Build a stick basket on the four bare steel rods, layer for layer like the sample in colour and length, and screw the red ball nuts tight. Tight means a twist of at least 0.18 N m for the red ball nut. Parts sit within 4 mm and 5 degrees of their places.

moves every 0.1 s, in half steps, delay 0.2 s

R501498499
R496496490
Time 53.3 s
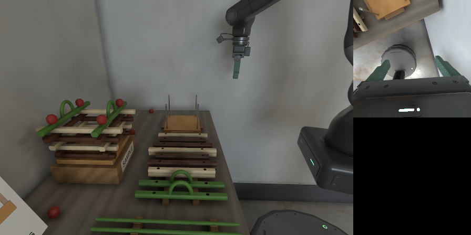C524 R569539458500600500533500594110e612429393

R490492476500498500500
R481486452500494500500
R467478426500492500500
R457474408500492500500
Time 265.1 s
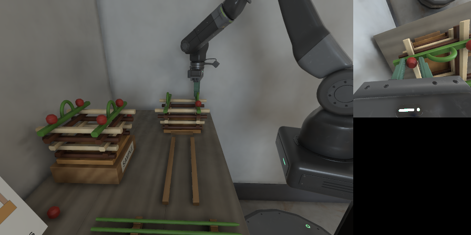C524 R526565470500600500483500402032e567445412

R501498499500388500500
R501498499500388500500
R501498499499388501500
R500498497500388500500
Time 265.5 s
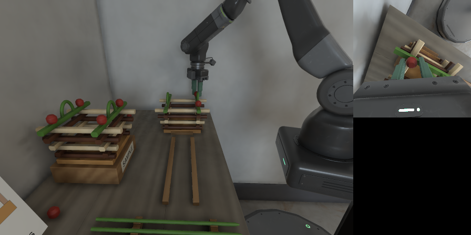C524 R526565470500600500562500422032e567445413

R500498497500388500500
R500498497500388500500
R501500499500390500500
R501500499500390500500
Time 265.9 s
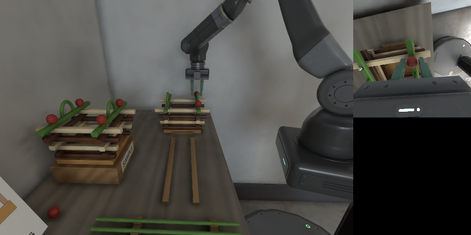C524 R526564470500600500600500497032e567445412

R501498499500388500500
R501498499500388500500
R501498499500388500500
R501498499500388500500
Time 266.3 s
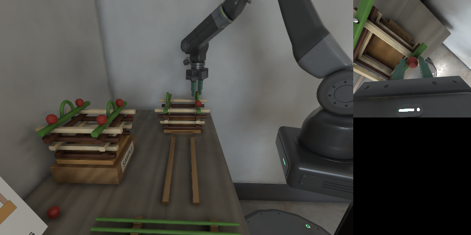C524 R526565470500600500568500573032e567445413

R501498499500388500500
R501498499500388500500
R503498497501388501500
R501498496501388501500
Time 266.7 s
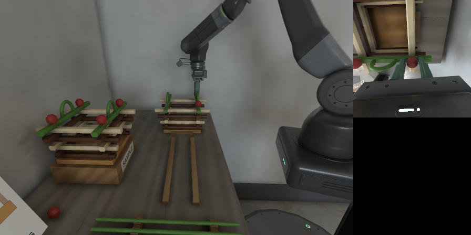C524 R526565470500600500488500599032e567445413

R500498497500390500500
R500498500500390500500
R501500499500388500500
R503498497501388501500
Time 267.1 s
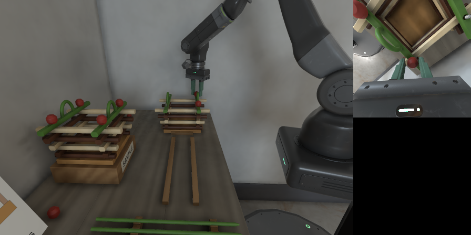C524 R526564470500600500417500556032e567445413

R501498499501390501500
R501498499500402500500
R500498497500420500481
R500498497500454500500
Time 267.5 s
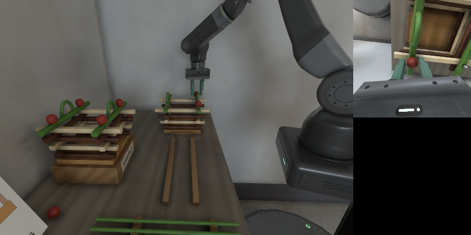C524 R526565470500600500403500474032e567445413

hold
hold
hold
hold
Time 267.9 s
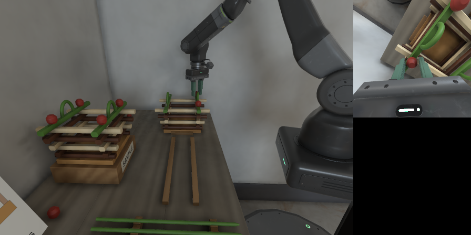C524 R526564470500600500420500440027e567445413

R501498499500506500500
R501500499500540500500
R501500499501576501500
R501500499500598500500
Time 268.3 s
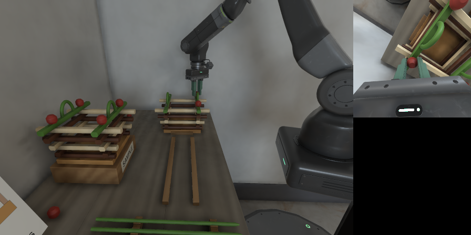C524 R526565470500600500416500445025e567445413

R501500499500608500500
R501500499500610500500
R503500497500610500500
R503500497500612500500
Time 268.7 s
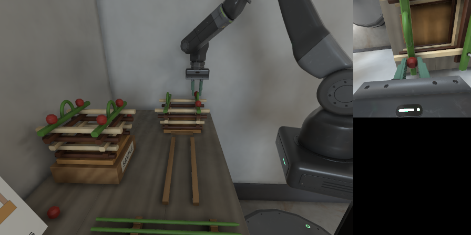C524 R526565470500600500402500518025e567445413

R503500497500612500500
R503500497500612500500
R503500497500612500500
R503500497500612500500
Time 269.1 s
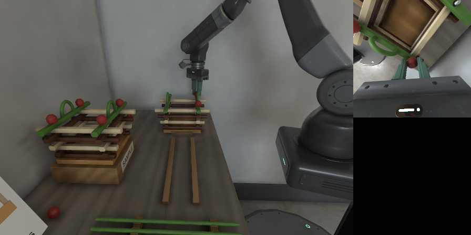C524 R526565470500600500449500586025e567445413

R503500497500612500500
R503500497500612500500
R503500497500612500500
R504500496500612500500
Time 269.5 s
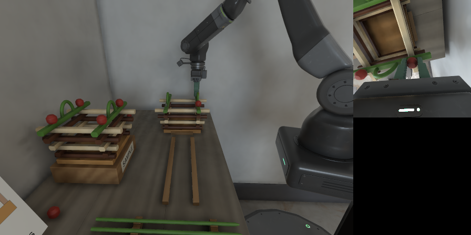C524 R526565470500600500533500595025e567445413

R503500494500612500500
R503500494500612500500
R503500494499612501500
R501500496499612501500
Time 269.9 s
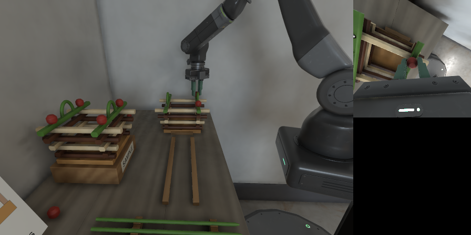C524 R526565470500600501593500537025e567445413

R501500496499612501500
R501500496499610501500
R501500496499610501500
R501500496500612500500
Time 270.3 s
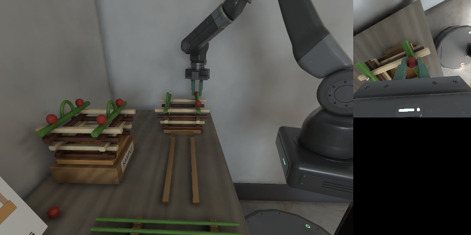C524 R526565470500600500588500453025e567445413

R501500496500612500500
R500500494500612500500
R500500497500610500500
R500500497500598500500
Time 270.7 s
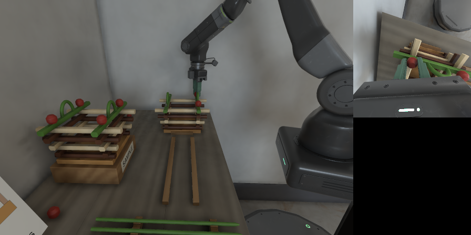C524 R526565470500600500522500403025e567445413

R500500497500580500500
R500500497500546500500
hold
hold
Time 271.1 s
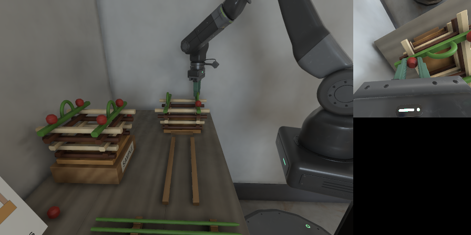C524 R526565470500600500457500410025e566445413

hold
R500500497500500500514
R500500497500500500507
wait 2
R501498499500478500500
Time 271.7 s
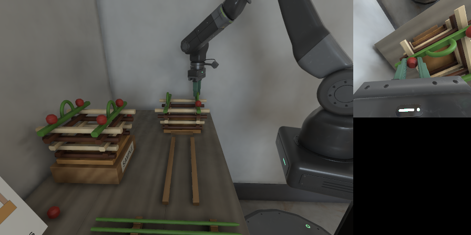C524 R526565470500600500454500411026e566445413

R501498499501440501500
R501498499501412501500
R501498499500396500500
R501498499499390499500
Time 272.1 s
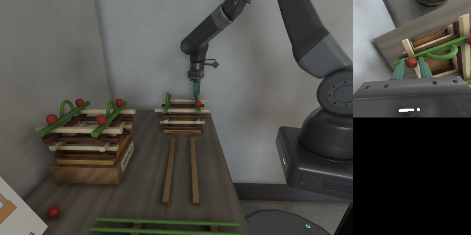C524 R526565470500600500474500403032e566445413

R501498499500388500500
R500498497500388500500
R501498496500388500500
R501498499500388500500
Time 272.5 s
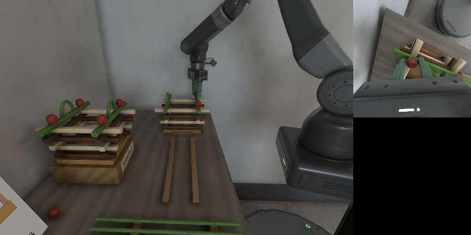C524 R526565470500600500554500416032e566445413

R501498499500390500500
R501498499500390500500
R501498499500388500500
R501498499500388500500
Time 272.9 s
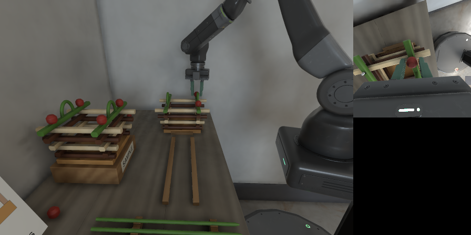C524 R526565470500600500599500485032e567445413

R500498497500388500500
R500498497500388500500
R501500499500388500500
R501500499500388500500
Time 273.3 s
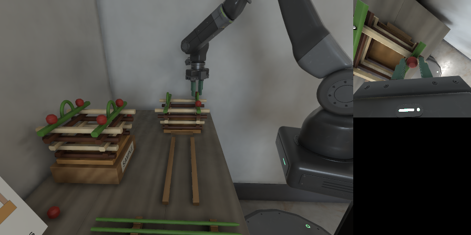C524 R526565470500600500575500566032e567445413

R501498499500388500500
R501498499501388501500
R501498499501388501500
R503498497501390499500
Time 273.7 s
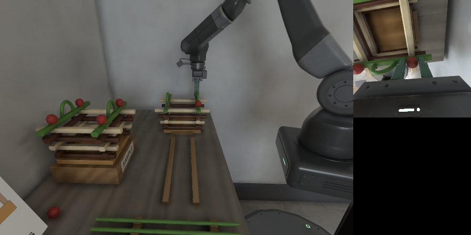C524 R526565470500600499499501600032e566445413

R500498497501390499500
R500498497500388500500
R501498499500388500500
R501498499500388500500
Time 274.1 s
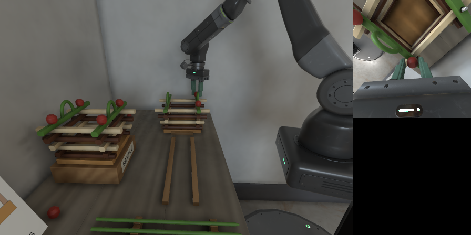C524 R526565470500600500424500565032e566445413

R501498499500388500500
R501500499500396500500
R501500499500410500500
R501498499500438500482
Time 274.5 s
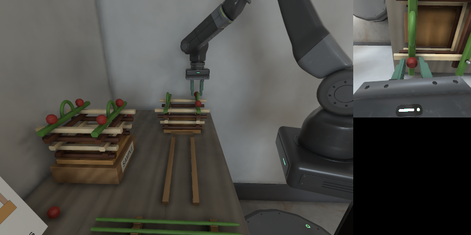C524 R526565470500600500401500484032e566445413

R501498499500472503500
hold
R503498497500500500500
hold
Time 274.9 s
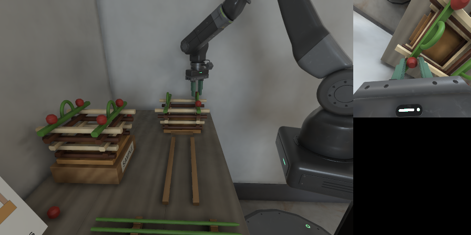C524 R526565470500600500420500440032e567445413

hold
R500498497500522500500
R500498497500558500500
R500498497500588500500
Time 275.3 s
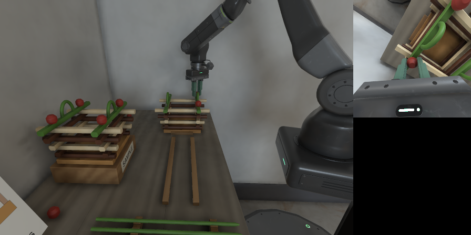C524 R526565470500600500420500440025e567445413

R500498497500604500500
R501498499500610500500
R503498497500612500500
R503498497500612500500
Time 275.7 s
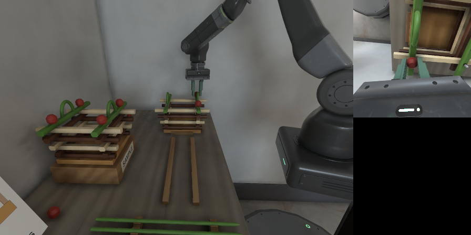C524 R526565470500600500400500497025e567445413

R503498497500612500500
R503498497500612500500
R501498496500612500500
R501498496500610500500
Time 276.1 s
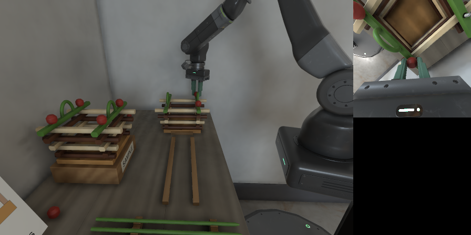C524 R526565470500600500432500574025e567445413

R503498497500610500500
R503498497500612500500
R503498497500612500500
R501498496500612500500
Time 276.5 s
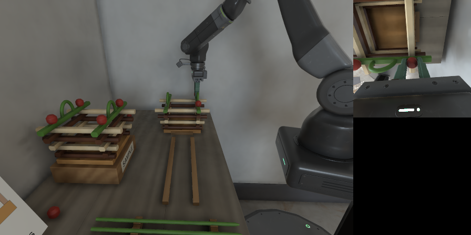C524 R526565470500600500511500599025e566445413

R501498496500612500500
R501498496500612500500
R501498496500612500500
R501498496500612500500
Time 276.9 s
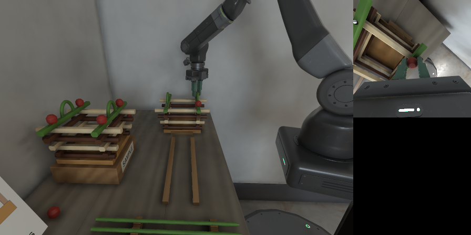C524 R526565470500600500583500556025e566445413

R501498496500612500500
R501498496500612500500
R501498496500612500500
R501498496500612500500
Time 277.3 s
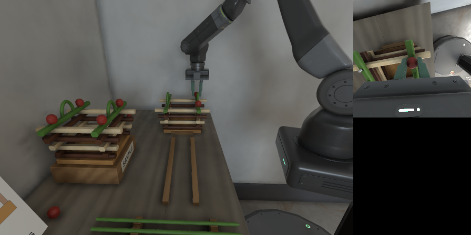C524 R526565470500600500596500473025e566445413

R501498496501612501500
R501498496501612501500
R501498496500612500500
R501498496500604500500
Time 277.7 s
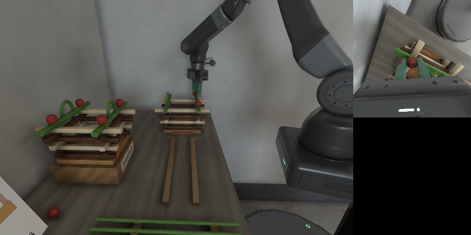C524 R526565470500600500542500409025e566445413

R500498497500590500500
R500498497500564500500
R500498497500528500500
R500498497500506500500
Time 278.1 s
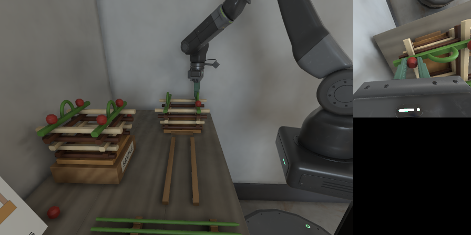C524 R526565470500600500466500406025e566445413

hold
hold
R500498497500500500515
R500498497500500500508
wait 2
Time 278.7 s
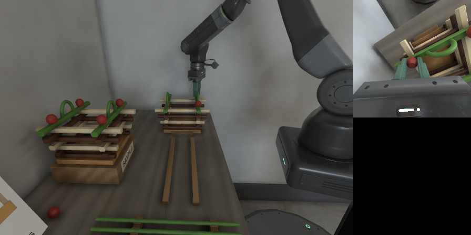C524 R526565470500600500454500411025e566445413

hold
hold
R503498497500478500500
R503498497500442500500
R501498499501412501500
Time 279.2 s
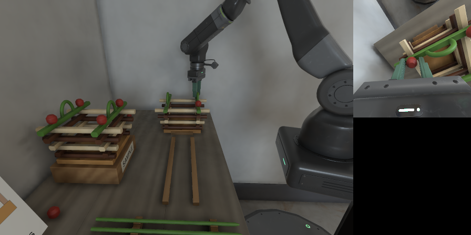C524 R526565470500600500454500411033e566445413

R501498499501396501500
R501498499500390500500
R501498499500388500500
R501500499500388500500
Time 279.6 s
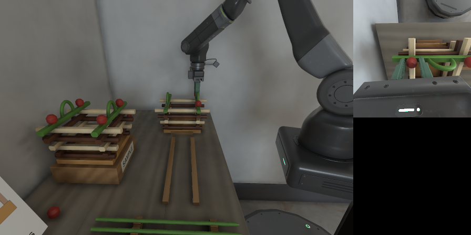C524 R526565470500600500513500401033e567445413

R501498499500390500500
R500498497500390500500
R500498497500388500500
R501498499500388500500
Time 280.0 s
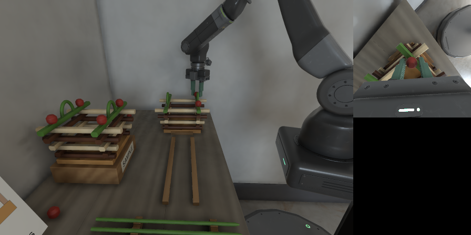C524 R526565470500600500584500445033e567445413

R501498499500388500500
R501500499500388500500
R501500499501388499500
R501498499501388499500
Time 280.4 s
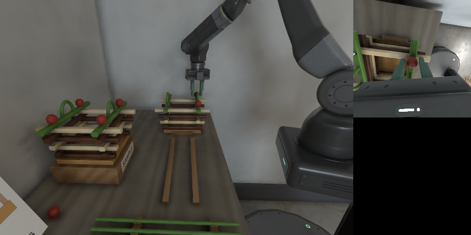C524 R526565470500600500596500528033e567445413

R500498497500388500500
R501498499500388500500
R501498499500390500500
R503498497500390500500
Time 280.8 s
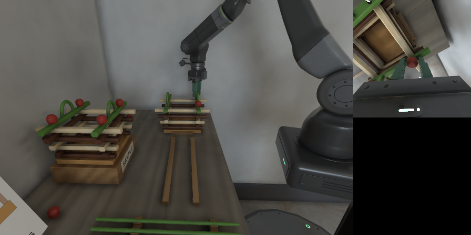C524 R526565470500600500541500591033e566445413

R501498499500388500500
R501498499500388500500
R500498497500388500500
R500498497500388500500
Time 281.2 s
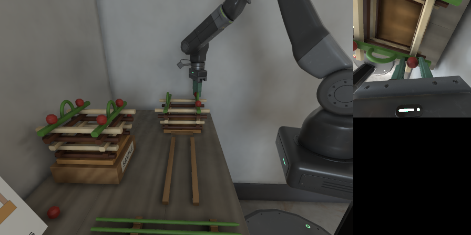C524 R526565470500600500458500591033e566445413

R501498499501388501500
R501500499501388501500
R501498499500388500500
R501498499500396500500
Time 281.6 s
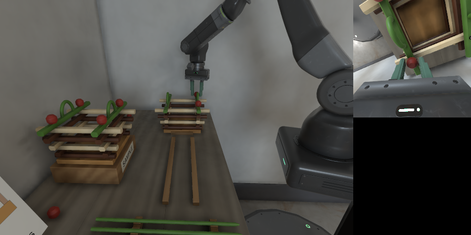C524 R526565470500600500404500526033e566445413

R501498499500410500500
R501498496500438500481
R500498497500472500500
R501498499
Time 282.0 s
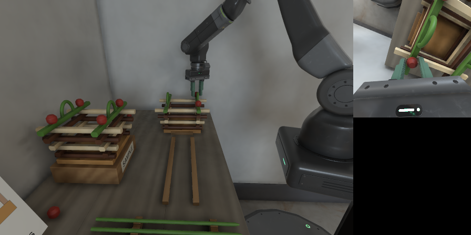C524 R526565470500600500413500450033e566445413

hold
hold
hold
R500498497500522500500
